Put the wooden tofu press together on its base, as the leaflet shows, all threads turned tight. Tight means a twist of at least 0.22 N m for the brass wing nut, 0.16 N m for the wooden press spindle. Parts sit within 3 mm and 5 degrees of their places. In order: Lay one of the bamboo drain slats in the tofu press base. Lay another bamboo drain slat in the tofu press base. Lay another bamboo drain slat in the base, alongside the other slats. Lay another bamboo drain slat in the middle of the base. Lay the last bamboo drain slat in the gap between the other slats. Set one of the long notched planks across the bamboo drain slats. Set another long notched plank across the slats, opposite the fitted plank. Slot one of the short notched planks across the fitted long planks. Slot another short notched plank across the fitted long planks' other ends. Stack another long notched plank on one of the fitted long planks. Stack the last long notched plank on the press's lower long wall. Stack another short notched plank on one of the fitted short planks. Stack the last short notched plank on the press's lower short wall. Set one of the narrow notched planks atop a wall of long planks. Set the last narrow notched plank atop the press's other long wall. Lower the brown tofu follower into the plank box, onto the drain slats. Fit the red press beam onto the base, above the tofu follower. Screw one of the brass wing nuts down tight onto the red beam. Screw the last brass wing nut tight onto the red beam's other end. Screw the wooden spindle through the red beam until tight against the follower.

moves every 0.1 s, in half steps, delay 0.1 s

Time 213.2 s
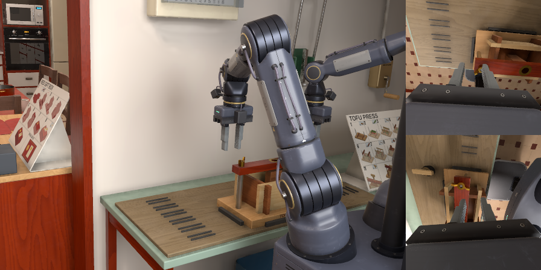C515 R595594595500600500568500427031e657504557 L529593575500600500585500553037e535509501

R616516553 L576508612
R617514551 L576508612
R615518550 L574508614
R598534543 L574506611
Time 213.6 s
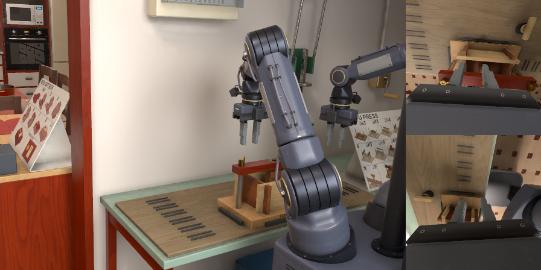C515 R619597606499600500568500427031e669506554 L545595598500600500585500553037e541516523

R578550533 L574510611
R546554520 L572520610
R519544507 L568536605
R503524499 L563560595
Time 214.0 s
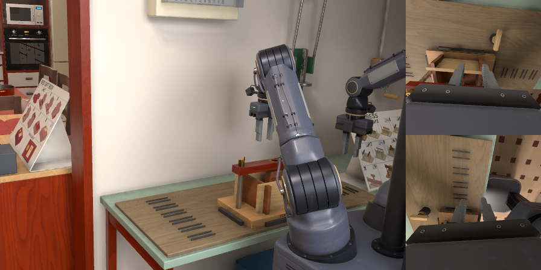C515 R630608611500600500568500427031e667506556 L560599621500600500585500553037e551530544

R499506497 L553584581
L536604556
L519608533
L508592514
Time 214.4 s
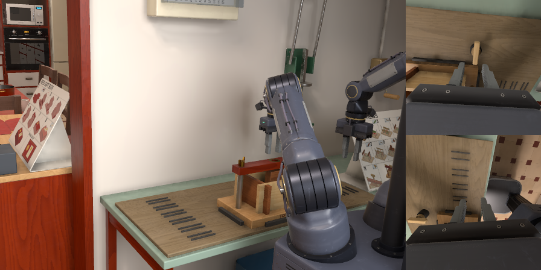C515 R630609611500600500568500427031e666506557 L569619634500600499585501553037e559548557

L500562504
L497530498
L497508498
hold
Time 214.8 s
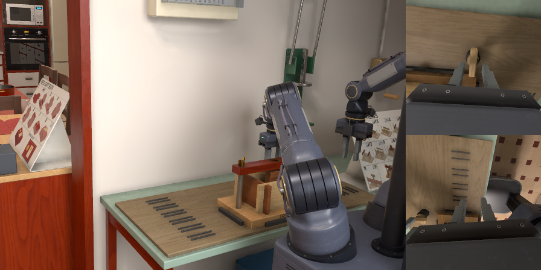C515 R630609611500600500568500427031e666506557 L569627635500600500585500553037e559551559

hold
hold
hold
R498500496
R496500495
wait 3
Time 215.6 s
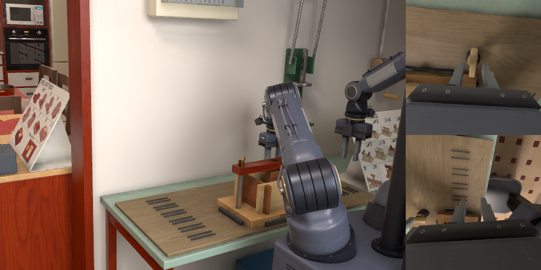C515 R630609611500600500568500427031e666506557 L569627635500600500585500553037e559551559

L500506496
L500514496
L499520497
L498522499
L499520497
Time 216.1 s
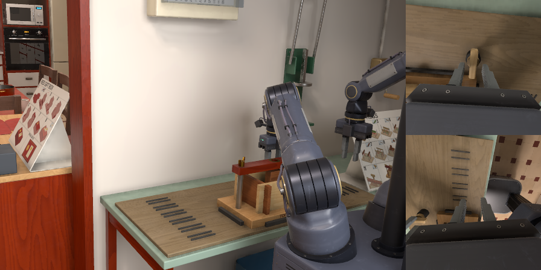C515 R630609611500600500568500427031e666506557 L569631635500600500585500553037e559553560

L499516497
L499508497
hold
hold
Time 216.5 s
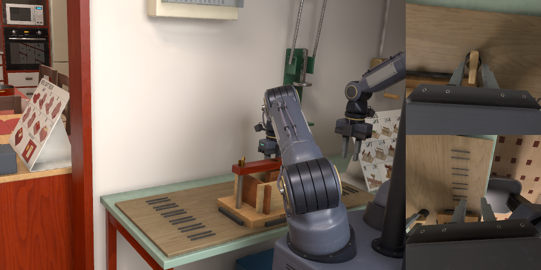C515 R630609611500600500568500427031e666506557 L569634635500600500585500553037e559554560

L499498497500500500463
hold
hold
hold
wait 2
